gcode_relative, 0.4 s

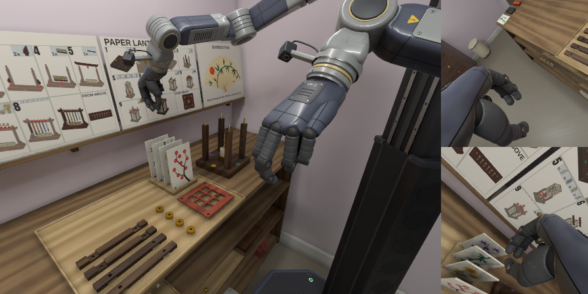R 594 -218 315, -18 -12 -98, 76 -64 -7, 6, tips 16 38 122, 23 58 124, 6 59 124, -10 40 64, -21 40 58. L 302 199 327, 0 0 -100, -82 -57 0, 34, tips 15 -22 125, 23 -71 125, 6 -71 125, -10 -40 66, -21 -39 60. Base. Camera 410 493 498, -4 -91 -41, -100 3 3

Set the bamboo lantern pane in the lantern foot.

T1 G91 G1 X-3.8 Y-38.9 Z-78.8 A-2.5 B4.4 C0.2 S14.0
T1 M100 (thumb) -1.0 -4.8 1.8
T1 M100 (index) 0.9 2.3 0.9
T1 M100 (middle) 0.0 1.0 0.2
T1 M100 (ring) -0.2 -0.1 2.3
T1 M100 (little) -0.3 0.2 0.9
T2 G91 G1 X0.0 Y-0.3 Z0.1 A0.0 B0.0 C0.0 S34.4
